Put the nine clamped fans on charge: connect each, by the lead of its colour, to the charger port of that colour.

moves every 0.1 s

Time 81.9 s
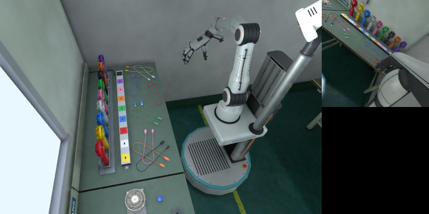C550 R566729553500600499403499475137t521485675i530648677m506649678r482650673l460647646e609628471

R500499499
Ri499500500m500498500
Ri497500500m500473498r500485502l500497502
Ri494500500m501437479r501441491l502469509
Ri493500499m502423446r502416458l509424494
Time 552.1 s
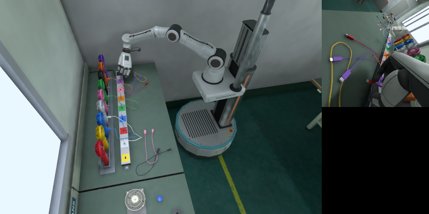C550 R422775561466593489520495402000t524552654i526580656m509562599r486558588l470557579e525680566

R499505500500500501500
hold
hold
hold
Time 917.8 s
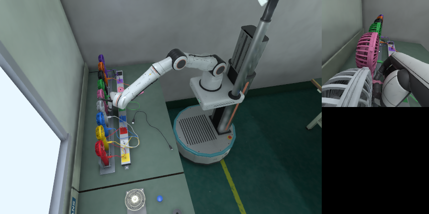C550 R405770469452588498498501600000t519555651i526581656m509564589r485561579l469560572e524674482

hold
R498499498t507517492i504480488m500500502r500499501l501499501
R500499498t506506498i502491494m500498507r500500504l501498505
Rt505494502i500503499m500499508r501495508l502497509
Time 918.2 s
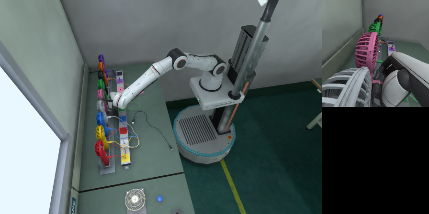C550 R406770469452588498497501600000t520555652i526582656m509563593r485561582l469558575e525673482

R499498498t504490503i498507500m500498512r500498507l501497510
R500498499t504489503i499507501m500498508l501498508
R501497500t503490503i499506501m500498506r500500503l501499506
R501495501t503492502i499502500m499500503r500500503l501500504
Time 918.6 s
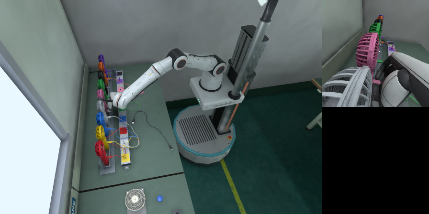C550 R406770468453588498497501600008t523546654i525589657m509560603r486558589l470555584e525673482

R502491501r500500503
R505486500t503496502i500499500m500501502r500500503
R511483501t501501500l500500499
R520480503t499504500m500501501r500499502l500500498
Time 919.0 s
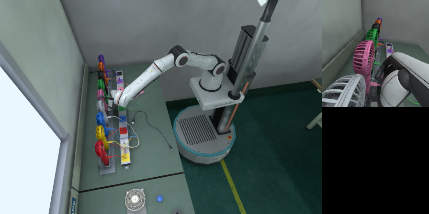C550 R409764469452588497497501600013t526541656i525590657m509561605r486558593l470555586e527669482

R527477504t499504499
R533479505
R534485506
R522492504500500499500
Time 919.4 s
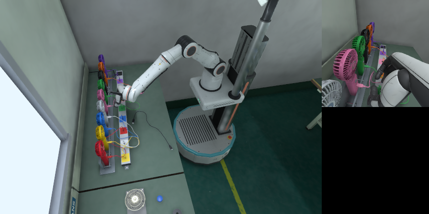C550 R421757470452588497497502600010t525544655i525590657m509562605r486557594l470555585e537655485

R508497502
hold
hold
R504490505i500498500
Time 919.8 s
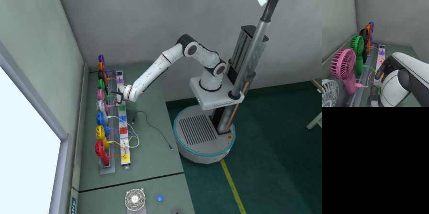C550 R423756471453588497497502600010t525544655i525590657m509562605r486557594l470555585e538654486

R508483510500499500500t500501499i501497499r500500499
R515483520501497498500i500499500r499500500
R522490528503494494500r500500501
R524496532505490492500r500500501
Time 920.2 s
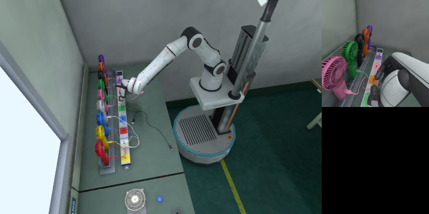C550 R430750480457590496490499599008t525545654i525588657m509562605r486557594l470555585e544646492

R523500530506488491500t500500501
R522504529506488490500
R521506528506488490500
R521508529506488489500
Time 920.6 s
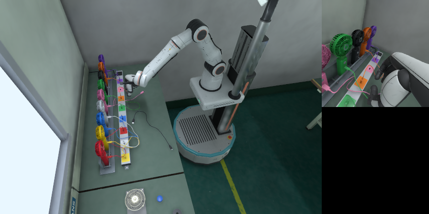C550 R439753491470595498472494596009t525545655i525588657m509562605r486557594l470555585e551639499

R521508528506488490500
R521510527506488490500
R521511527506488490500
R521512527506488490500
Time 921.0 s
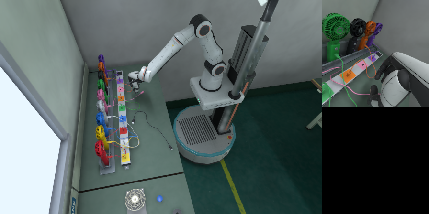C550 R449758504485599502453491588009t525545655i525588657m509562605r486557594l470555585e556635505

R520513526506488490500
R520515525506488490500
R519516525506488491500
R519518525506488491500
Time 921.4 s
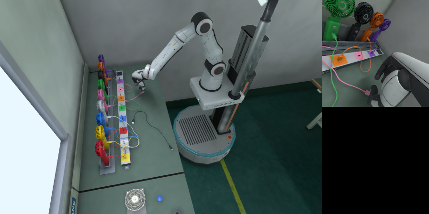C550 R459766517501599511434492574009t525545655i525588657m509562605r486557594l470555585e558634508

R519521524505489491500
R517524521504492493500
R515524518503495496500
R510522512502497498500
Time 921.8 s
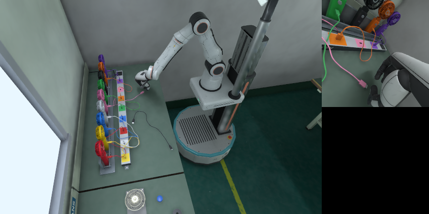C550 R466776526509598517425495566009t525545655i525588657m509562605r486557594l470555585e555634511

R506518507
R502509502
R501502500
R501499500
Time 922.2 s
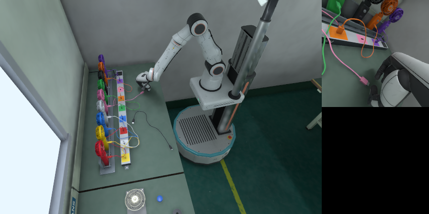C550 R467780527509598517425495566009t525545655i525588657m509562605r486557594l470555585e552636511

hold
R500500500
R496502495500501501500
R493504490
R491504487500501500500
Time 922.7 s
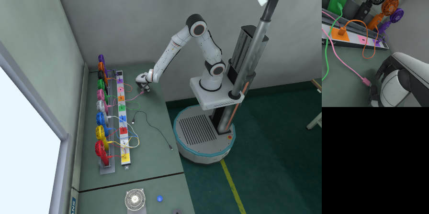C550 R465781525508598517425495566009t525545655i525588657m509562605r486557594l470555585e550637509

R491505488
R493508491
R496510496
R499508499
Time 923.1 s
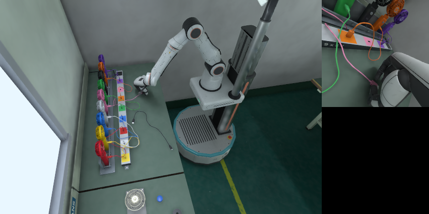C550 R462784521509598517426495567009t525545655i525588657m509562605r486557594l470555585e546641507

R501504500
R501501500
hold
Rt499499500i500499499
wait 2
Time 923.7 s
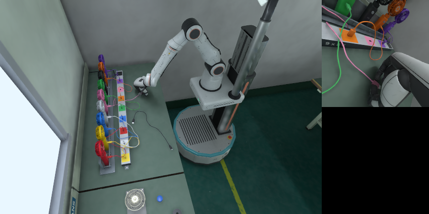C550 R462786520509598517426495567008t524546654i525588656m509562605r486557594l470555585e545641506

hold
R501499501t500502500i500498500
Rt500504500i500495500
hold
Rt500504500i500495500
Ri500495500
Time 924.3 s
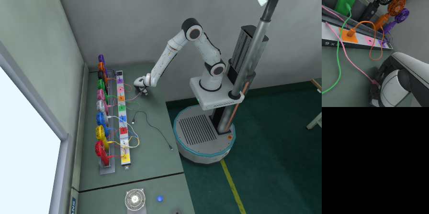C550 R462786521509598517426495567002t524549654i525584657m509562605r486557594l470555585e545641507

Rt500498500i500499500
Rt500500499i500498499m500500498r500500498l501500498
Rt501501498i501498498m500499495r500500496l501500496
Rt501504499i501496499r500500496
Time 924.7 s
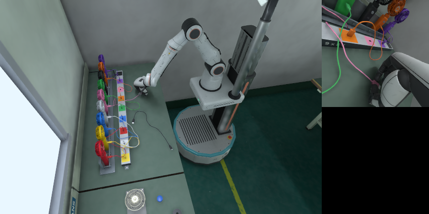C550 R462786521509598517426495567002t524549654i526582656m509561603r486557592l470555583e545641507

Rm500500495r500500496l501501496
Rt500503500m500500495r500500496l501501496
Rr500500496
Rm500500496r500501496l500501497
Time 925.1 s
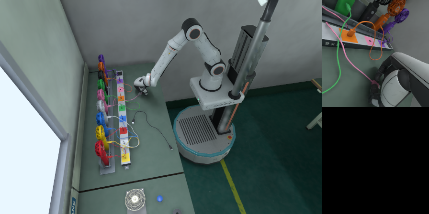C550 R462786521509598517426495567001t524549654i526582657m509561597r486557587l470556578e545641507

R501499500m500501497
R501498500
R500497500t500504499i500496499m500501499r499502498l500501499
R500495501
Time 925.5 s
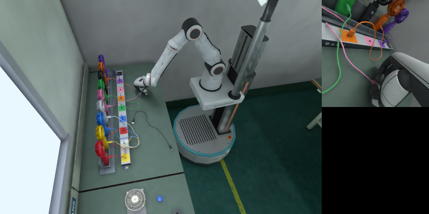C550 R462785520509598517426495567001t524549655i526582657m509562594r486557585l470557576e545641507

R501494501
R501490500
R501487500
R501490500
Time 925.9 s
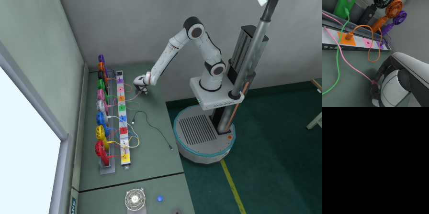C550 R462781520508598517426495567001t524550655i526581657m509562593r486559583l469558576e548639507

hold
hold
hold
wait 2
R500499500
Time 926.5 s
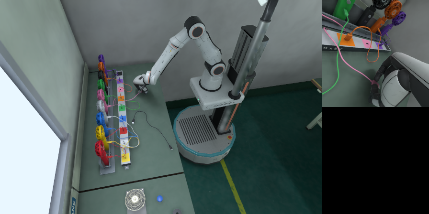C550 R462781520509598517426495567001t524550655i526581657m509562593r486559583l469558576e548639507

hold
hold
hold
R498492499499502501500
R494484498499504502500
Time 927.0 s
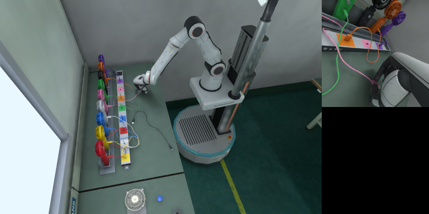C550 R461780520508598516427495568001t524550655i526581657m509562593r486559583l469558576e549638507

R489482496498508504500
R486485494497512506500
R485488493497514506500
R484491492497515506500
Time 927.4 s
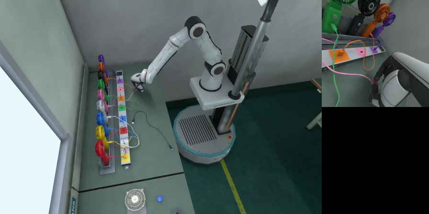C550 R455773517503599512439493579001t524550655i526581657m509562593r486559583l469558576e549639506

R483494492497515507500
R483495493497515507500
R483497493497514506500
R482498492497514506500
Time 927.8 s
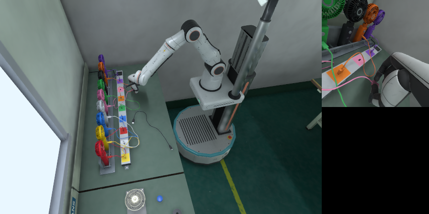C550 R448771514496600507458492590001t524550655i526581657m509562593r486559583l469558576e543643503

R482501492497515507500
R483502492496514507500
R485505493497512506500
R486508494498510505500
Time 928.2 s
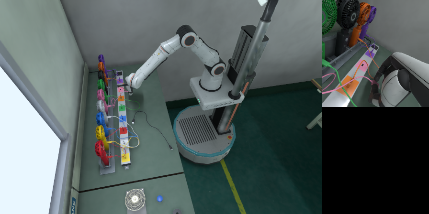C550 R438772509486599504482493598001t524550655i526581657m509562593r486559583l469558576e537649500

R491511496
R495511498499501501500
R498507500
hold
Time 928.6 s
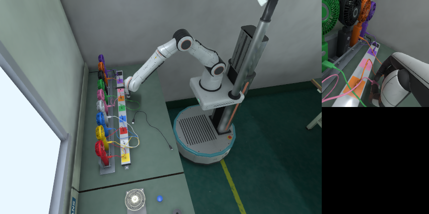C550 R435777508485599504486494599001t524550655i526581657m509562593r486559583l469558576e533653499

hold
hold
R497502498500501501500
R494505497
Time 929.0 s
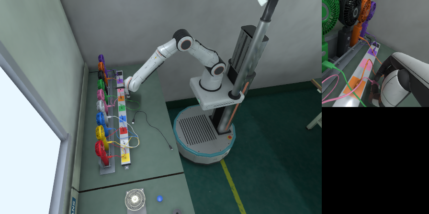C550 R435777508484599504487494599001t524550655i526581657m509562593r486559583l469558576e532654499

R496506498
R499504500
R501504500
R501504500
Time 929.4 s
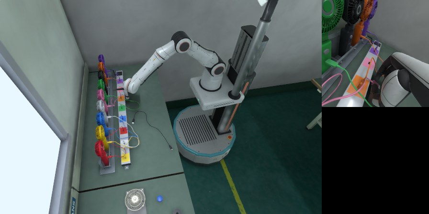C550 R433780507484599504487494599001t524550655i526581657m509562593r486559583l469558576e531656498

R499502500
R498499501
R499500501
R500502500
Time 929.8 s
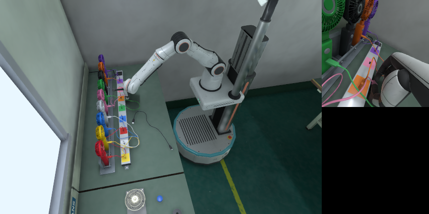C550 R433781507484599504487494599001t523550655i526581657m509562593r486559583l469558576e530656498

R500503500
R500502500
R500501500
hold
Rt502503499i501496498r500501499
hold
Rt502502499i501497498
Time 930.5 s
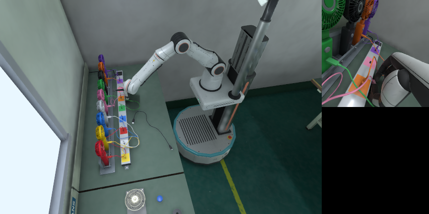C550 R433782507484599504487494599000t524550654i526581657m509562593r486560583l469558575e530657498

Rt500501500i500499500r500499500
Rt500499500i500501500
hold
Rt500498500i499502500
Rt500497500i499502500
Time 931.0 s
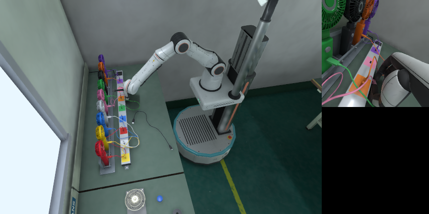C550 R432782507484599504487494599004t523548654i525584657m509562593r486559583l469558576e529657498

hold
Ri500501500
Rt501501500i500502500m500499504r500499503l500499502
R500501501m500497506r500497505l500500504
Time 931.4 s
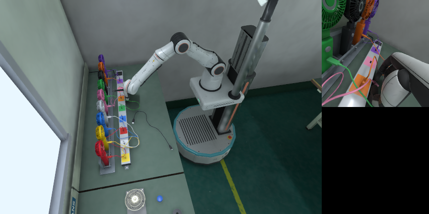C550 R432782507484599504487494599006t524547654i525586657m509562596r486558585l469558577e529657498

R499503500i500501499m500500509r500497505l501498507
R498504500r500498504
R498504500m500502505r500500503l501498504
Ri500499500
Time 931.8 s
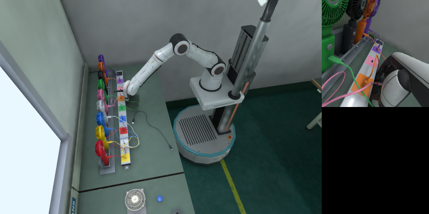C550 R432784507484599504487494599005t523548654i525586656m509562604r486555590l470556583e528659497

Rr500501502
Rt501500501r500501502l500500501
Rt501502501i500497500m500500501r500501503
Rt501504500i500495500r500501502
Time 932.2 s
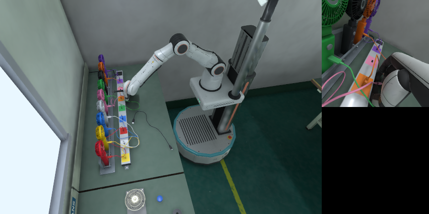C550 R432784507484599504487494599003t524549655i525585657m509562605r486556593l469555584e528659497

Rt501504500
Rt501504500i501495500
Rt501499500i501495500
Rt501504497i501495497m500500499r500500499l501500499
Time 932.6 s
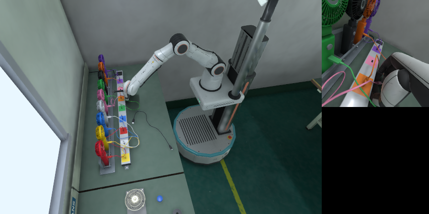C550 R432784507484599504487494599000t524550655i526580658m509562605r486557594l469555584e528659497

Rt502511495i502489494m500500496r500500496l501501496
Rt503516493i503486492m500500495
Rt502510496i502490495m500500495r500500496l501501496
Rt502510496i501490495m500500495r500500496l501501497
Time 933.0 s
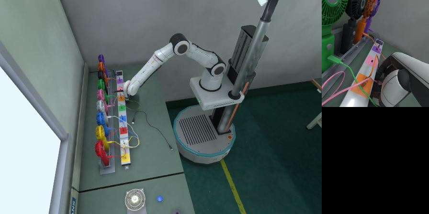C550 R432784507484599504487494599000t524554653i527579656m509562599r486557589l470557580e528659497

R500500500t502511495i501488493m500500496r500500496l501501497
Rt502513494i502487492m500500496r500501496l500501497
Rm500500496r500501496l500501497
Rt502512495i503487493m500500496r499501496l500501497
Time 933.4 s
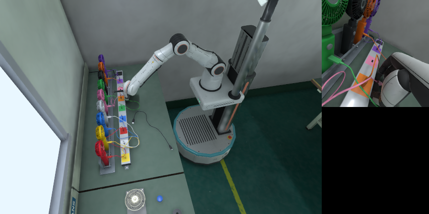C550 R432784507484599504487494599000t524554653i526579656m509562595r487557584l470558576e528659497

R501499501t502510496i502488494m500500496r499501496l500501497
R502498501t502509496i502489495m500501497l500501497
R503496501i501490495m500501497r500502498
R505492501t501505498i501493497m500502498
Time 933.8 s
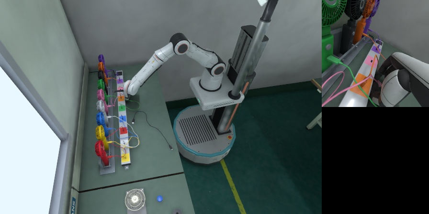C550 R432783507484599504487494599000t525555653i526579657m509563590r486559580l469559573e529658498

R507485501t500502500i501496498r500502499l500500499
R508481502r499502499
R512481502502501500500
R516484503505502499500l501500500
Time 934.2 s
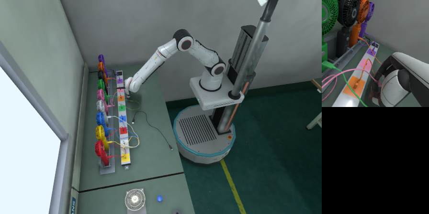C550 R437776508483598506488492599000t525554654i526579657m509564589r485561579l469559572e533653498

R523491503510504499500
R529498504514505499500t500504498i501495497
R530506504515505499500t500505498i501494497
R527511505514505499500t500506497i501493496
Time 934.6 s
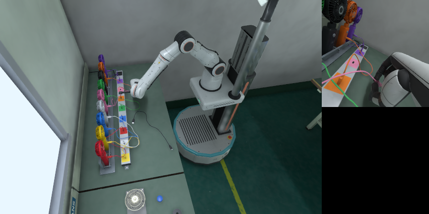C550 R447775510485596523494476597000t525554654i526579657m509564589r485561579l469559572e535653494

R520515504510504499500t500507497i501492495
R514517502506503499500i501491495
R507515502t500506498i501493496
R502512501t500503499i501496498
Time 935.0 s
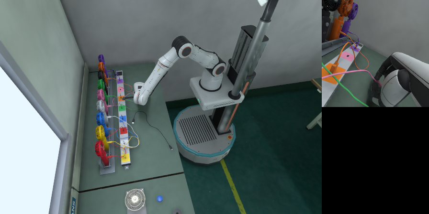C550 R453782512486593534498466594000t525554653i526579657m509564589r485561579l469559572e532658490

R501508501t500502499
R501505501t500502500i501497499
Rt500501500i500499500l500500501
Rt500500499i499500500l500500501
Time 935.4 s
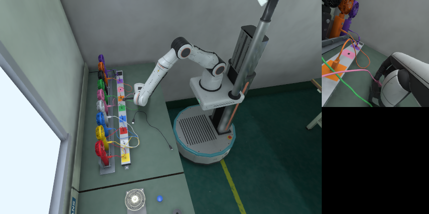C550 R453784512487593533498466594000t525553654i526580658m509564589r485561580l469559572e531659489

Rt500499499i500501499l501500500
Rt500498500i500501499l501500500
Rt500497500i500502499
Rt500495501i499503500
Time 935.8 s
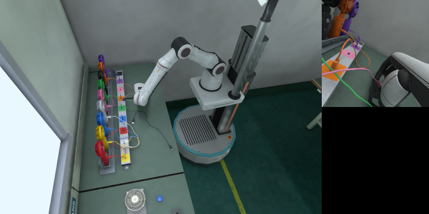C550 R453784512487593533498466594000t525553653i526582657m509564589r485561580l469560572e531659489

Rt500495501
Rt500495501
hold
R501500500t500495501i500502500m500500501r501500500l500499500
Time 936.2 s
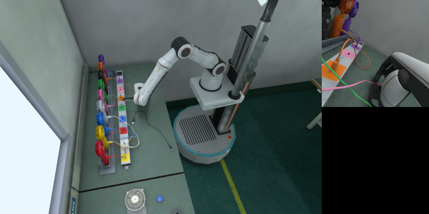C550 R453784512487593533498466594003t525550653i525584657m509564589r485561580l469560572e531659489

R501499499t500491502i500504500m500499507r501500504l499500504
R501496498t499491502m500499508r501499506l500497507
R501492497t499492502m499500508r501495507l501496506
R502488498500499499500t499498501m499500508r499497508l502498506
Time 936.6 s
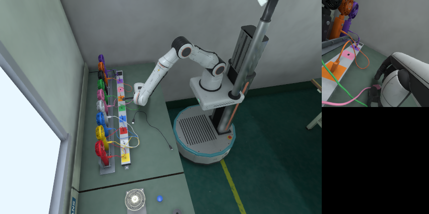C550 R454782511487593533497466594014t524540655i525588657m509563598r487557587l469556579e532659489

R506489503496496495500t500504500m500499507r499500505l501501504
R510492507491493491500m500498506r499501505l501501504
R511494509488491489500m500500503r500500503
R512494509488491489500m500500502
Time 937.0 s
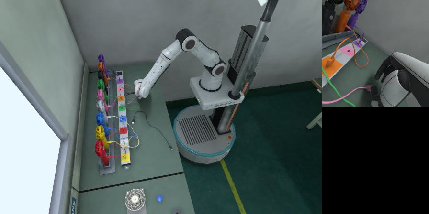C550 R458779513497598519483480597009t525545655i525588657m509562605r486558593l470556583e537650495

R512494509488491489500t500501500r500499501l500499501
R511494508489492490500
R507496505494495494500r500500501
hold
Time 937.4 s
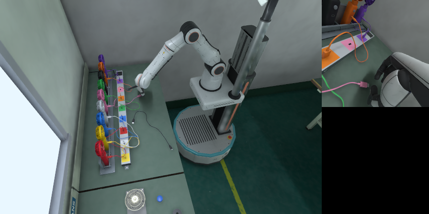C550 R462778515508599507472495596009t525545655i525588657m509562605r486557594l469556584e543643502

R500499500500500499500
hold
hold
R502500501500497500500
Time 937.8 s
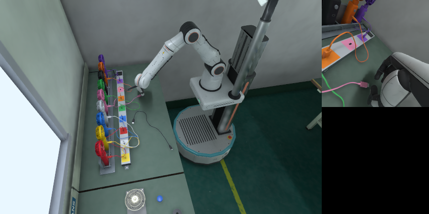C550 R462778515509599508471495596009t525545655i525588657m509562605r486557594l469556584e542644502

R502500502501494499500
R501501502501491498500
R500502502501488498500
R501501502501486498500
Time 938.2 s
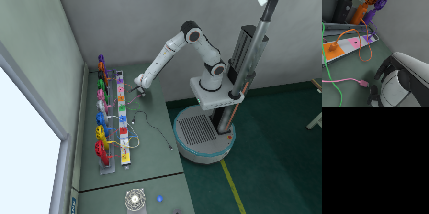C550 R462779515510599511456495590009t525545655i525588657m509562605r486557594l469556584e544643503

R501501501501486498500
R501502501501488498500
R501502502501489498500
R500501501501492499500
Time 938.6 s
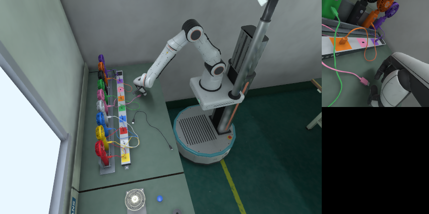C550 R462779516512598515440495580009t525545655i525588657m509562605r486557594l469556584e546641504

R501501501500494499500
R501501500500497500500
R501499501
hold
hold
